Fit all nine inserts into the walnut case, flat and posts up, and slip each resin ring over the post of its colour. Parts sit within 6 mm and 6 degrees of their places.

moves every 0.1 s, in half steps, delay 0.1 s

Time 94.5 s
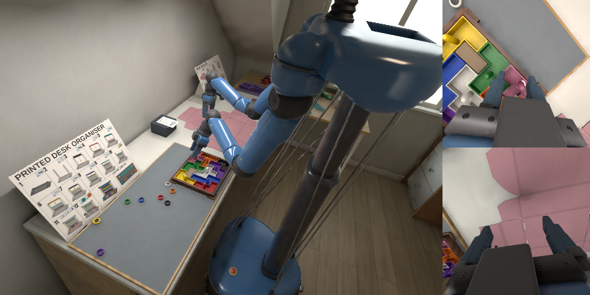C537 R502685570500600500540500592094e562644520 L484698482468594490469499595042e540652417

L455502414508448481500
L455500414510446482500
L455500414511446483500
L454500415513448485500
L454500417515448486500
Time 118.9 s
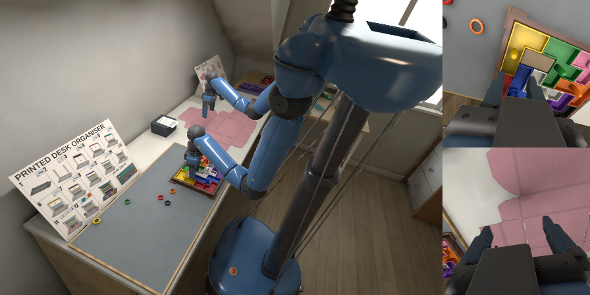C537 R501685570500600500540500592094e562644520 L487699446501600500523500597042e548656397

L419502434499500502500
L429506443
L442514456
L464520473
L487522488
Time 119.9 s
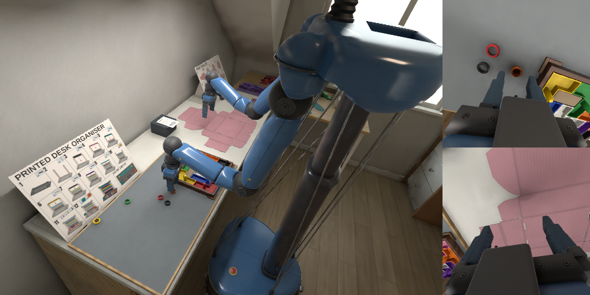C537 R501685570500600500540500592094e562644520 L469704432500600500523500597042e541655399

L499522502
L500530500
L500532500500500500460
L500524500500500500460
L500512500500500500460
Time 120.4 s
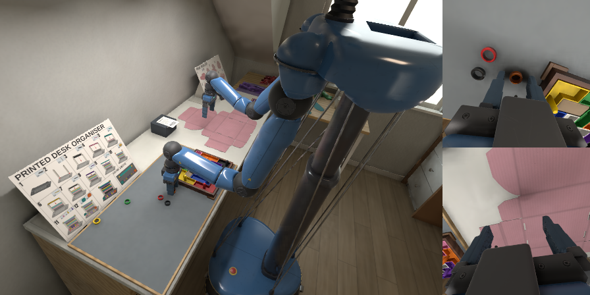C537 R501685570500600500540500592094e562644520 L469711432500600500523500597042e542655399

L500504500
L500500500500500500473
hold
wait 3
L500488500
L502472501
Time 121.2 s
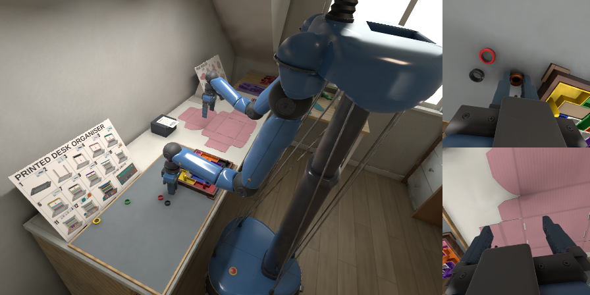C537 R501685570500600500540500592094e562644520 L469711432500600500523500597024e542655399

L508450509
L517436522
L532450547
L549474573
L558492586
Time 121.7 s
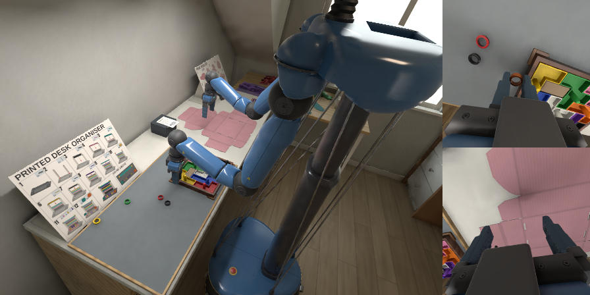C537 R501685570500600500540500592094e562644520 L476699442500600499523501597024e542655400

L561498589
L560500587
L560500587
L559500589
L560500587
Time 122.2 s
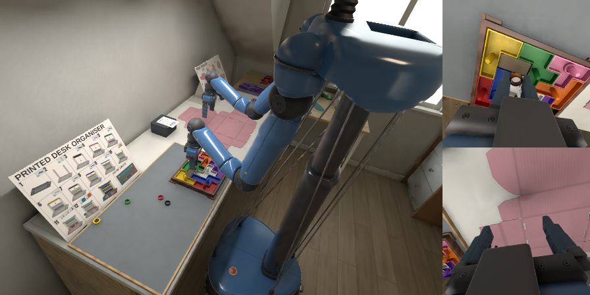C537 R501685570500600500540500592094e562644520 L493698466500600499523501597024e543654406

L555500581
L549500573
L536500555
L523500534
L513502519
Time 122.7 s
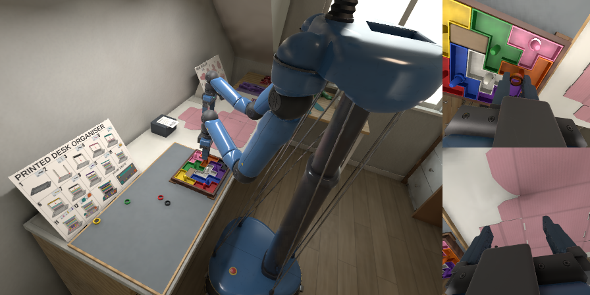C537 R501685570500600500540500592094e562644520 L504698483500600499523501597024e542653414

L507502511
L503500505
hold
hold
L502506501
L502514501
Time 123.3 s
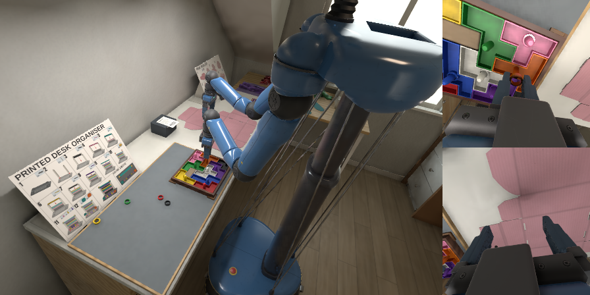C537 R501685570500600500540500592094e562644520 L505699485500600500523500597024e542653415

L502520501
L500524500
L500524500
L501520498500500500510
L501512498500500500508
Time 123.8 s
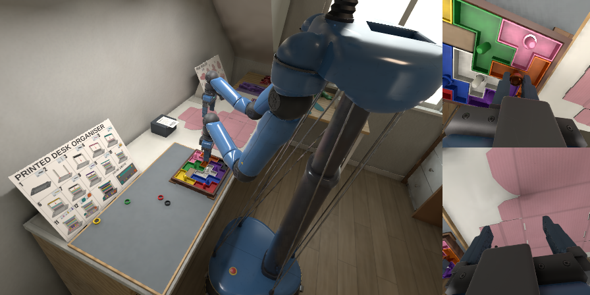C537 R501685570500600500540500592094e562644520 L505705485500600500523500597024e542653415

L500508500
hold
hold
hold
hold
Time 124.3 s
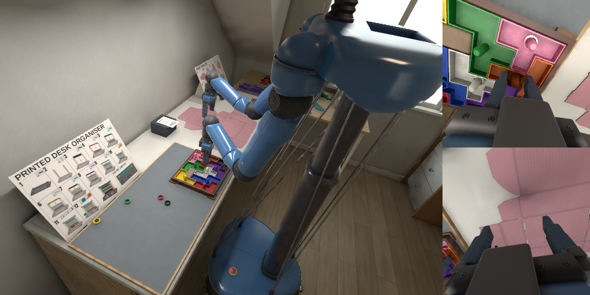C537 R501685570500600500540500592094e562644520 L505706485500600499523500597034e542653415

hold
hold
hold
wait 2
L500478500
L497458497500500500510
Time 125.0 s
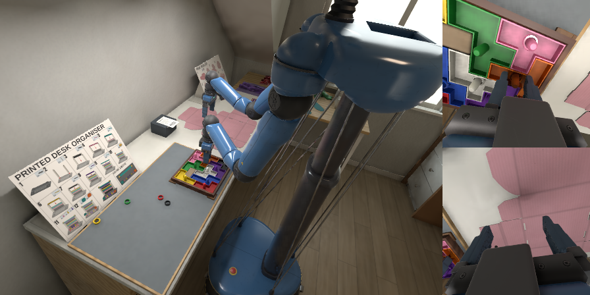C537 R501685570500600500540500592094e562644520 L505705485500600500523500597032e542653415

L480462482
L459476463
L439490444
L428498433
L423500429
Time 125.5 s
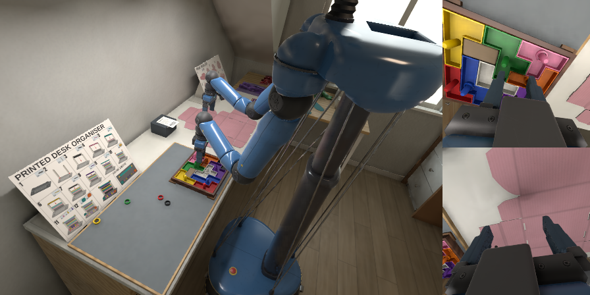C537 R501685570500600500540500592094e562644520 L493699474501600500523500597042e540653411

L421498430
L421500430
L421500430
L421500430
L421500430
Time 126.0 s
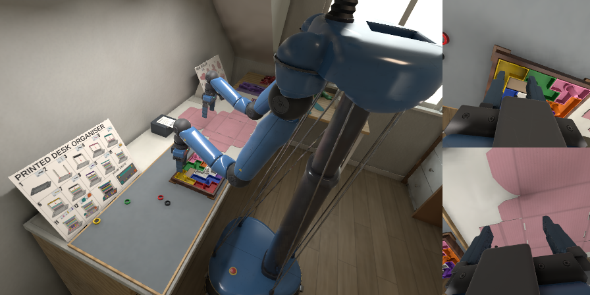C537 R501685570500600500540500592094e562644520 L471699454501600500523500597042e534653407

L422500431499500502500
L422498431
L422498431
L422498431
L421500430
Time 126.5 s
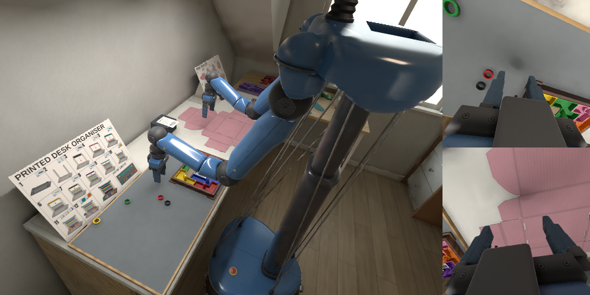C537 R501685570500600500540500592094e562644520 L449699435501600500523500597042e523650405

L421500430
L422500431
L424500432
L432504440
L446510450
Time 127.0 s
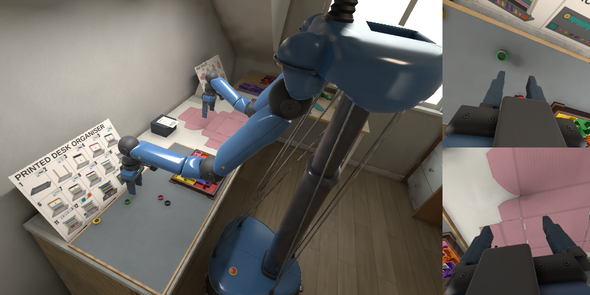C537 R501685570500600500540500592094e562644520 L428700417501600500523500597042e507643402

L467518469
L487522488
L496516499
L500508500
hold
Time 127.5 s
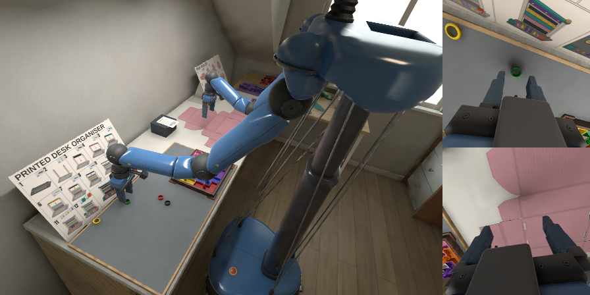C537 R501685570500600500540500592094e562644520 L424704413500600500523500597042e503640401

hold
hold
L502510501
L504522501
L502530499
L501530498500500500460
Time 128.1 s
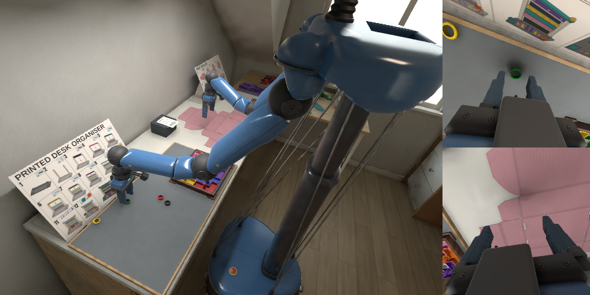C537 R501685570500600500540500592094e562644520 L424707413500600500523500597042e503640401

L500522500500500500460
L500512500502500501460
L500506500
L502502501500500500464
hold
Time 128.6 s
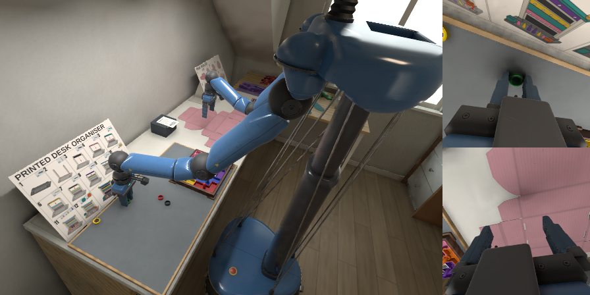C537 R501685570500600500540500592094e562644520 L424712412500600500523500597024e502640401

hold
hold
hold
L500486500
L502470501
L510448507
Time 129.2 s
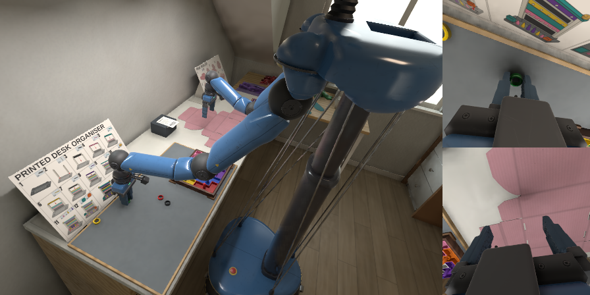C537 R501685570500600500540500592094e562644520 L424709413500600500523500597024e503640401

L523434519
L546450543
L569478562
L581494572
L581500572
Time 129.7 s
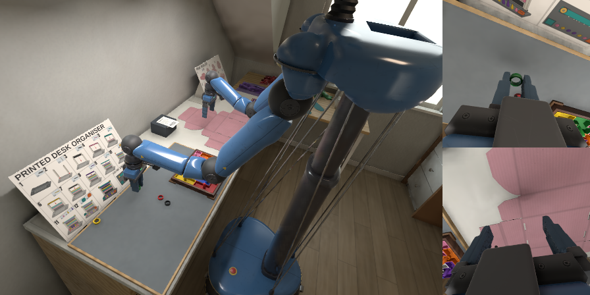C537 R501685570500600500540500592094e562644520 L438699425500600500523500597024e515647404

L581500572
L581500572
L581500572
L579500571
L579500571
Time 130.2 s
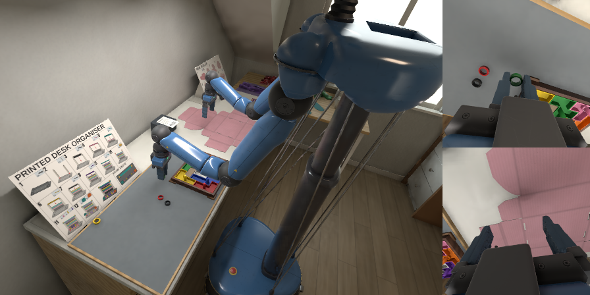C537 R501685570500600500540500592094e562644520 L461699445500600500523500597024e530652407

L581500572
L581500572
L579500571
L574500566
L565500561
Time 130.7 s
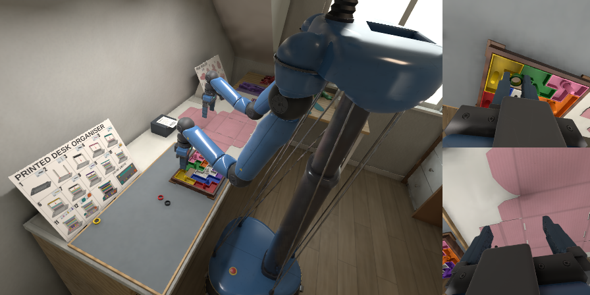C537 R501685570500600500540500592094e562644520 L482699465500600500523500597024e538653409

L549500546
L533500531
L518500518
L510500509
hold
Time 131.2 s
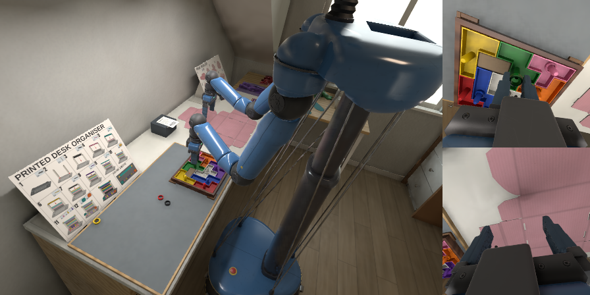C537 R501685570500600500540500592094e562644520 L491699473500600500523500597024e540653411

hold
L500500500
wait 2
L500506500
L500512500
L501520498
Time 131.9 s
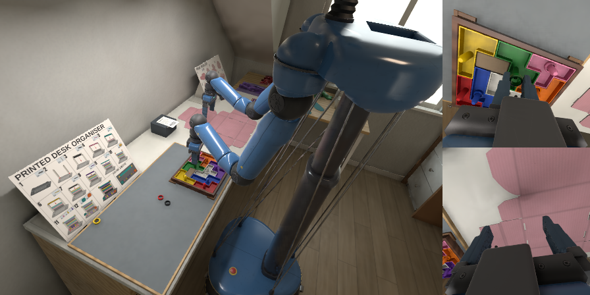C537 R501685570500600500540500592094e562644520 L491700473500600500523500597024e540653410

L501524498
L500524500
L500520500500500500510
L500512500500500500508
L500506500
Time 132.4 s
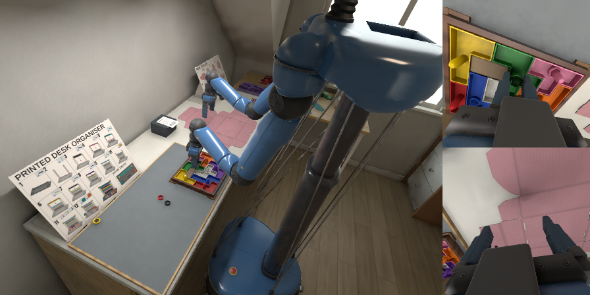C537 R501685570500600500540500592094e562644520 L491706473500600500523500597024e540653410

hold
hold
L500500500
hold
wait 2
L500476500
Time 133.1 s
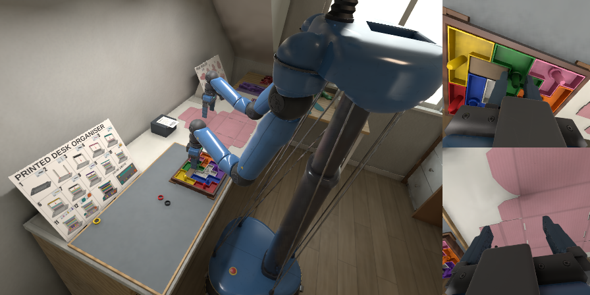C537 R501685570500600500540500592094e562644520 L491706473500600500523500597032e540653410

L497456495500500500510
L481460480499500502500
L461474461501500502500
L440488442501500504500
L427496430501500504500
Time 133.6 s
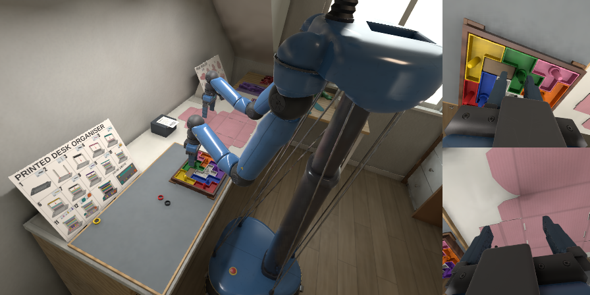C537 R502685570500600500540500592094e562644520 L485698467499600501523499597042e539654408

L422500425501500504500
L422500425500500506500
L422500425500500506500
L422500425500500506500
L422500427500500506500
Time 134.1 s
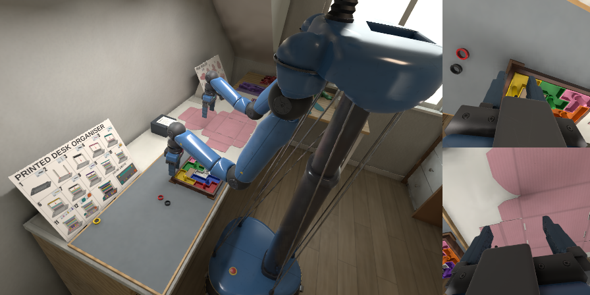C537 R501685570500600500540500592094e562644520 L464698446494600502523499597042e534653404

L422498427500500506500
L422500425500500506500
L422500427500500506500
L424500425500500506500
L422498425500500506500
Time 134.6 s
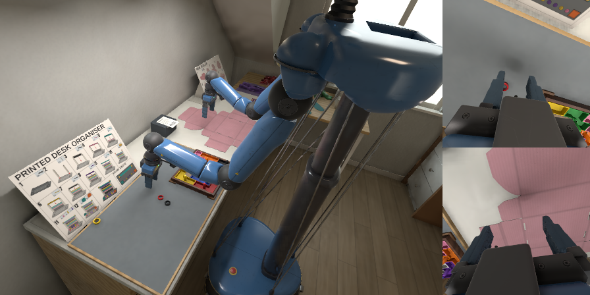C537 R501685570500600500540500592094e562644520 L442698426489599503523499597042e523650401

L422498427500500506500
L422498427500500506500
L422498427500500506500
L422498425500500506500
L424498425500498506500
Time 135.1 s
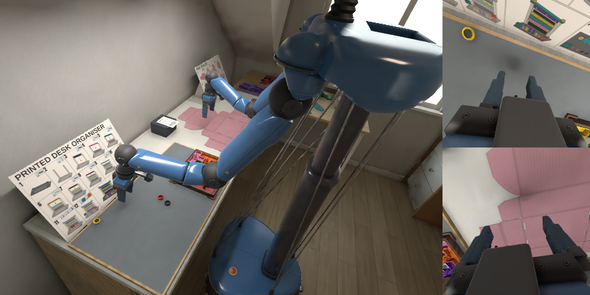C537 R501685570500600500540500592094e562644520 L420698405484599504523500597042e507643396

L426500428500498506500
L431504436501500504500
L443510446501500504500
L466516467
L487522488
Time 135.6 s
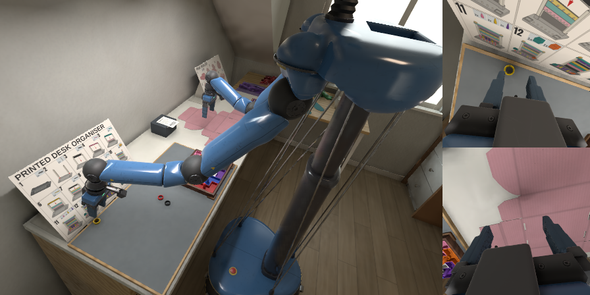C537 R501685570500600500540500592094e562644520 L402700388480598505523500597042e493633389

L496518499
L499508502
L499502502
hold
hold
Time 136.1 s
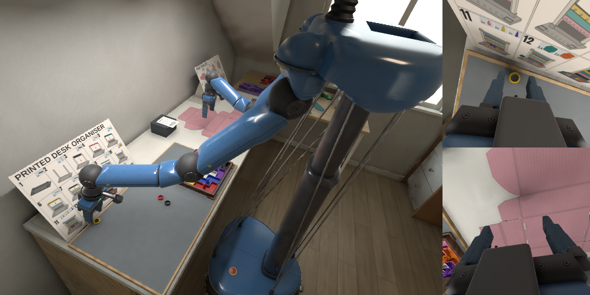C537 R501685570500600500540500592094e562644520 L401703387480598505523500597042e492632389

L502510499
L504522499
L504530499
L502532499500500500460
L501524498500500500460
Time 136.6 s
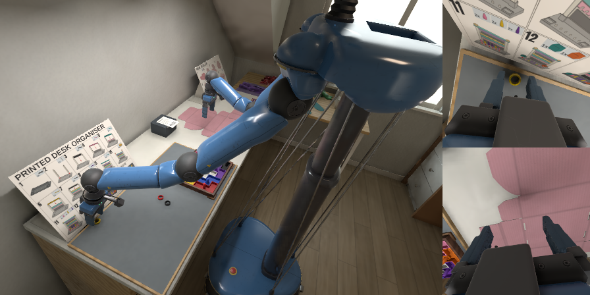C537 R501685570500600500540500592094e562644520 L402710387480598505523500597042e490630389

L500514500500500500460
hold
hold
L500498500500500500473
hold
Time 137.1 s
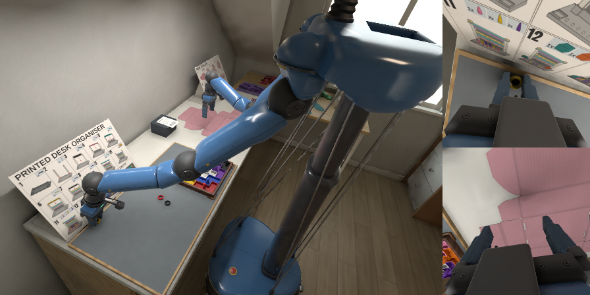C537 R501685570500600500540500592094e562644520 L402711387480598505523500597024e489630389

hold
hold
L502488501
L502472501
L508448507
L524434518
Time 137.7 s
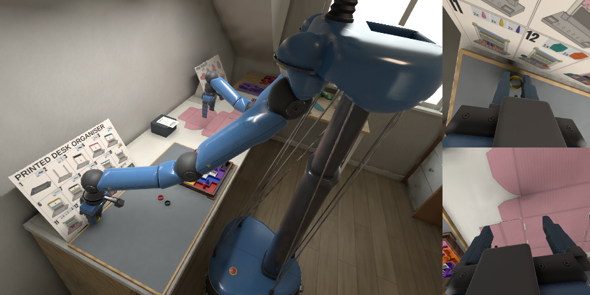C537 R501685570500600500540500592094e562644520 L402705387480598505523500597024e493633389

L549452540
L573478557
L583494566
L584498567
L584502567
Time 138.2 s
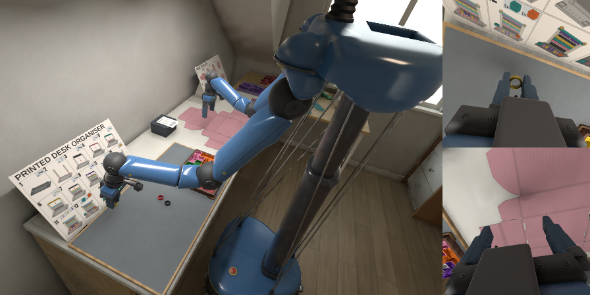C537 R501685570500600500540500592094e562644520 L421698402480598504523500597024e512646395

L584502567
L584502567
L584500567
L582500568
L583500566
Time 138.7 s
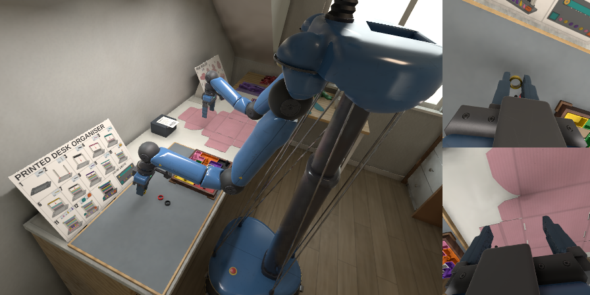C537 R501685570500600500540500592094e562644520 L444698421480598504523500597024e532653398

L583502566
L583502566
L583500566
L583500566
L577500563
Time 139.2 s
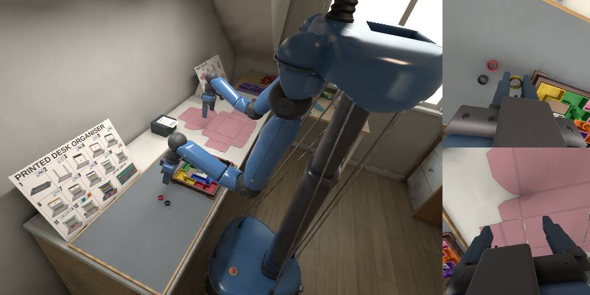C537 R501685570500600500540500592094e562644520 L467698439480598504523501597024e547656397

L568500554
L551500540
L534500527
L518502516
L510502509
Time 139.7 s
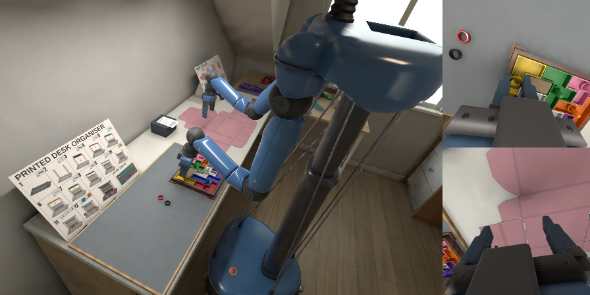C537 R501685570500600500540500592094e562644520 L479698449480598504523500597024e551656395

hold
L502500501
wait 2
L500506500
L502512501
L502518499
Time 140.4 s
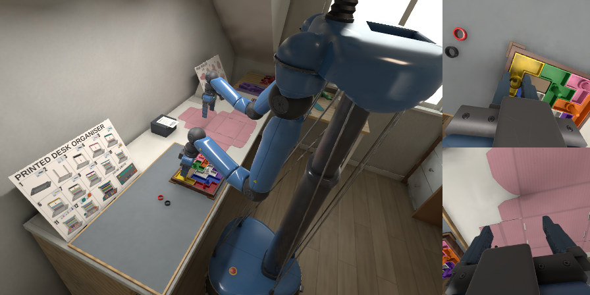C537 R501685570500600500540500592094e562644520 L480700449480598505523500597024e551656395

L501522498
L500522500
L500520500500500500510
L500512500500500500508
L500506500
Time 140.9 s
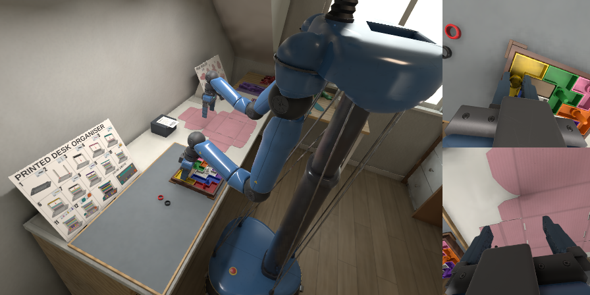C537 R501685570500600500540500592094e562644520 L480705449480598504523500597024e552656395

hold
L500500500
hold
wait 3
L500478500
L497458497500500500510
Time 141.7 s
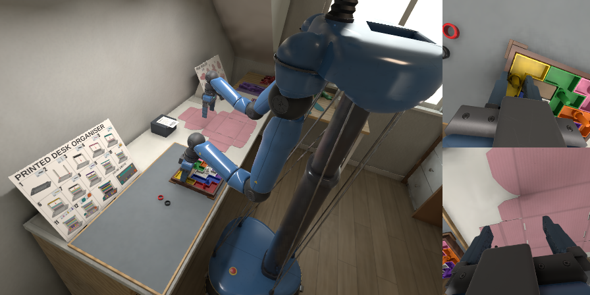C537 R501685570500600500540500592094e562644520 L480705449480598504523500597032e552656395

L485462481499500496500
L468478459498500491500
L453490440498500487500
L442498428496500484500
L437500423494500484500
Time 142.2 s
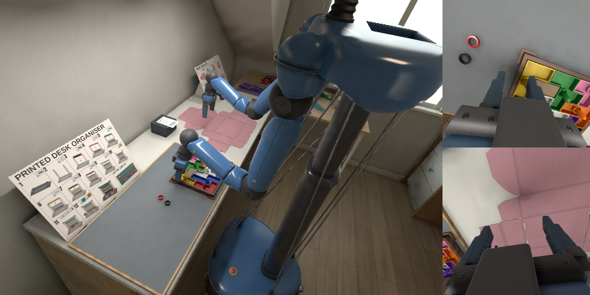C537 R502685570500600500540500592094e562644520 L472698439488599504523499597042e545656398

L439502423494500484500
L449508435495500488500
L462516451497500491500
L479522471
L491522489
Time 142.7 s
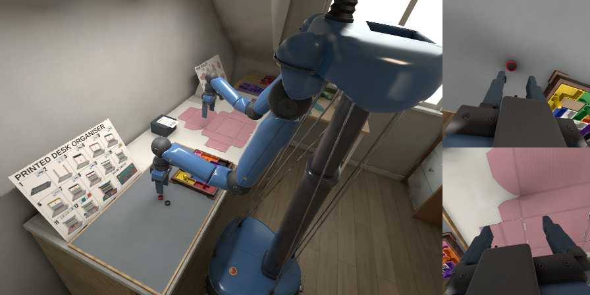C537 R501685570500600500540500592094e562644520 L458701422500600500523499597042e534654399

L499516498
L502508501
hold
hold
hold
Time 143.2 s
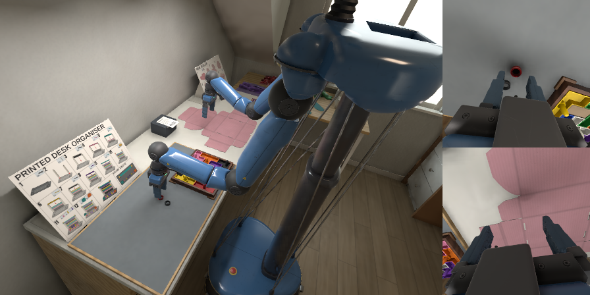C537 R501685570500600500540500592094e562644520 L458704422500600500523500597042e534654399

L500510500
L500522500
L500530500
L500530500500500500460
L500522500500500500460
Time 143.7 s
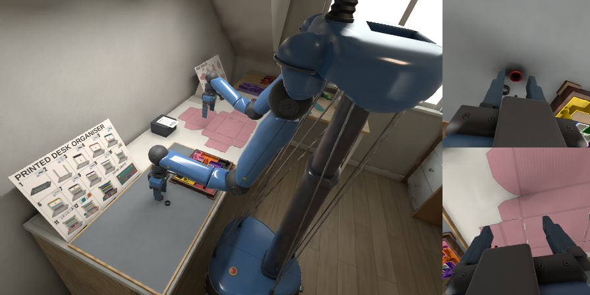C537 R501685570500600500540500592094e562644520 L458710422500600500523500597042e534654399

L500512500500500500460
hold
L500500500500500500472
L500500500
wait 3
L500486500
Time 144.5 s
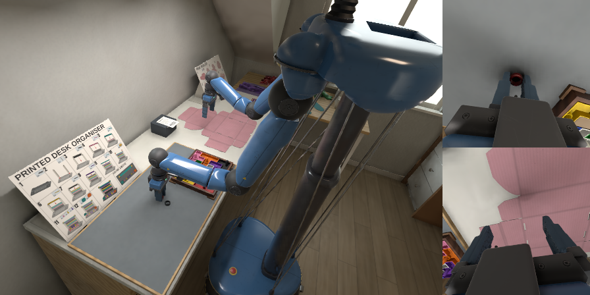C537 R501685570500600500540500592094e562644520 L458712422500600500523500597024e534654399

L502470501500498500500
L510452503500490500500
L519442506500478500500
L542452514500470500500
L564472523500464500500
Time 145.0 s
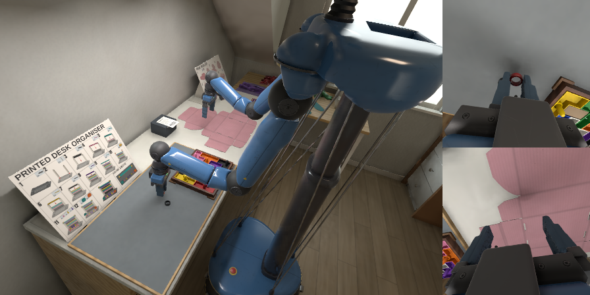C537 R501685570500600500540500592094e562644520 L461701423500600500511500599024e537654398

L576490527501462498500
L579498528501462498500
L579500530500462500500
L577500529500462500500
L577500527501462498500
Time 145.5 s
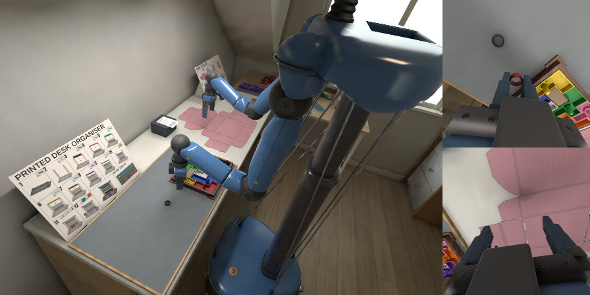C537 R501685570500600500540500592094e562644520 L482698430499600499476500597024e553656394

L577500527502462499500
L574500526502464501500
L566500524500468500500
L549500519501476498500
L531500514501484498500
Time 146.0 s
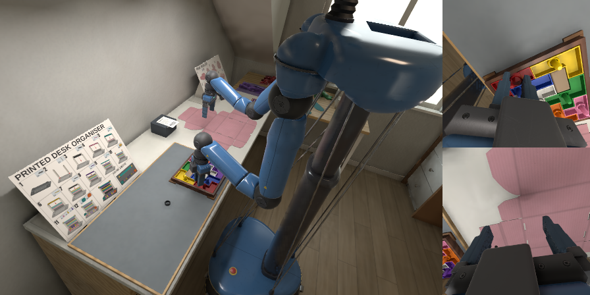C537 R502685570500600500540500592094e562644520 L501698437499600499446500584024e561655386

L519502508501490498500
L510502503
L504500501500498500500
hold
hold
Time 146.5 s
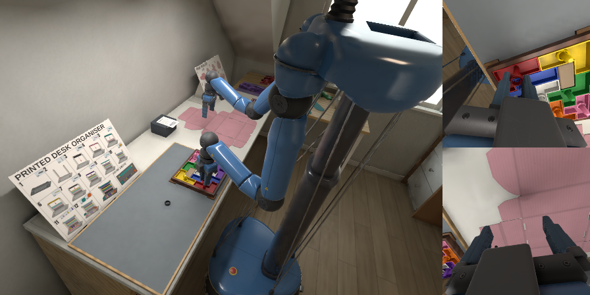C537 R501685570500600500540500592094e562644520 L505699439500600500440500580024e562655385

L500506500
L500514500
L500520500
L500524500
L500524500
